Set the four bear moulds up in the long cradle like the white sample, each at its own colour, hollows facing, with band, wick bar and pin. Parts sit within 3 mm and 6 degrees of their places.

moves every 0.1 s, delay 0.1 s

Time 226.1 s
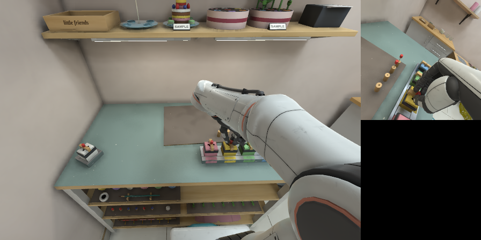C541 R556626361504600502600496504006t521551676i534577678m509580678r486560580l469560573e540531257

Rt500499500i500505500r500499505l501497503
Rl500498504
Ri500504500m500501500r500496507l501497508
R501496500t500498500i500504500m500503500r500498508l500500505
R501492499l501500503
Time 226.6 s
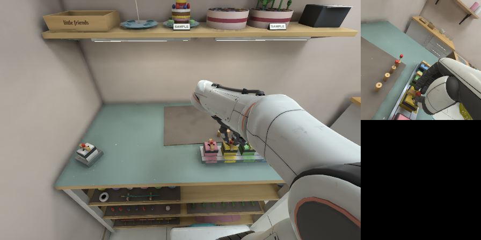C541 R556626361504600502600496504014t521549676i534583678m509584678r486558585l469557577e540531257

R500486499r500501505l501500502
R500481500t500498500i500502500m500501500r500500503l501500502
R502478503t500498500i500502500m500502500l500500502
R505478508l500500502
R512482519
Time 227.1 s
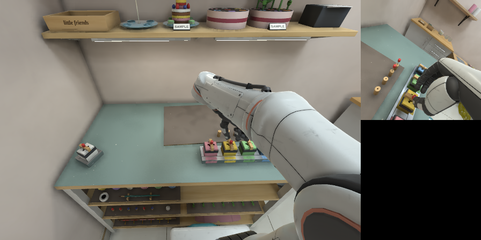C541 R557618362504600503600496504020t521546676i534587678m509587678r486557593l469557582e540531255

R519487533499500499500
R522498541l501499501
R524509545499500499500
R524516542l501499501
R520518536
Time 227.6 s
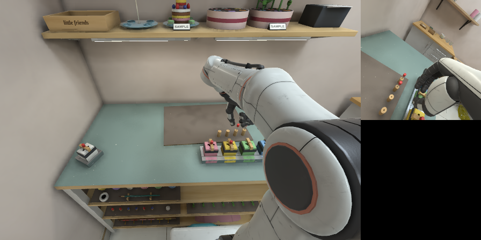C541 R566614380504600500600496504022t521545676i534588678m509588678r486557593l470556584e538532272

R515514526501500499500
R509508516
R504503508
R501501502
hold
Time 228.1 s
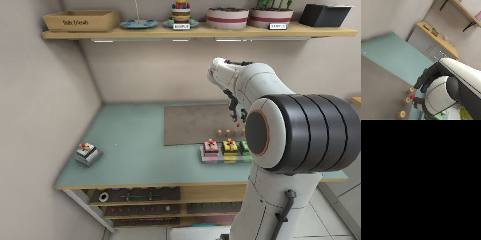C541 R573621393505600499600495504022t521545676i534588678m509588678r486556593l470555584e539535285

hold
R499503498
R499508498501500500500
R500514499
R500518499t500502500i500497500m500497500
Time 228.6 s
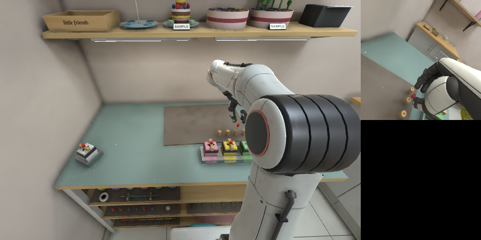C541 R573623392505600500600495504022t521545676i534588678m509588678r486556593l470555584e539535285

R500516499t500504500i500495500m500495500
R500509499t500504500m500495500
R501503499t500504500i500495500m500495500
Rt500504500i500495500m500495500
Rt500504500i500495500m500495500
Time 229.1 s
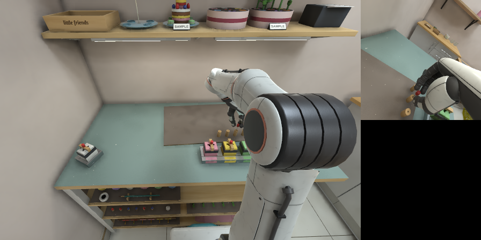C541 R573629392505600501600495504013t521549676i534583678m509583678r486556593l470555584e539535287

Rt500504500i500495500m500494500
Rt500504500i500495500m500494500
R500500499t499500500m500499500
Rt500504499i499498499m500499499r500501499l500500499
Rt501508497i499498498m499497497r500500496l500500496
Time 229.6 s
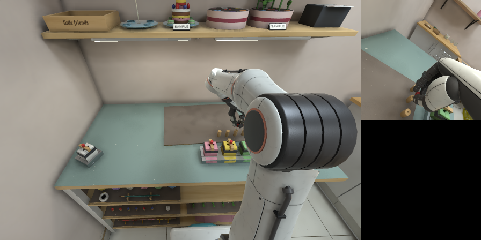C541 R573629392505600501600495504003t521552677i534577679m509577679r486556593l470555584e539535287

Rt501507498m500497498l501501496
Rt501504499i499498499m500498499r500500496l501501496
R500498499r500500496l501501496
R500496499r500501496
R500494500t500504499i499496499m500498499r500501496l500501497
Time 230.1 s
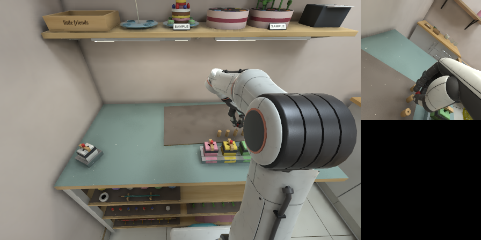C541 R573629392505600501600495504002t522554676i534578678m509577678r486557588l470556579e539535287

R501489500
R501483499r499502498l500501498
R500476498
R500471499
R500466499
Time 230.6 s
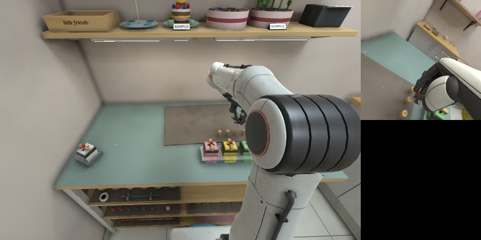C541 R573622392505600501600495504002t521554676i534577678m509577678r486558584l469558576e539535285

R501464498t501506498r500501499
R502466492t500505498
R503471483t500506498m500497499r500501498
R505480467t500505499m500498499l500500499
R507490454t501504499
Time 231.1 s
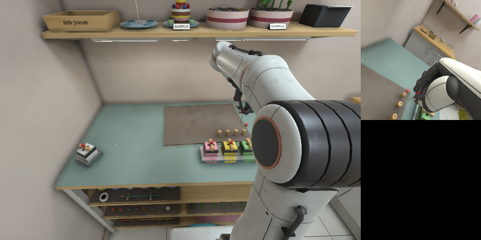C541 R574604389505600501600495504002t521554676i534577678m509577678r486559583l469558575e539533278

R508502447t501505499
R507512450t501506498m500497499
R506513463t500507498i499496499r500501499l501501499
R504508477r500501498
R502503489l500501498
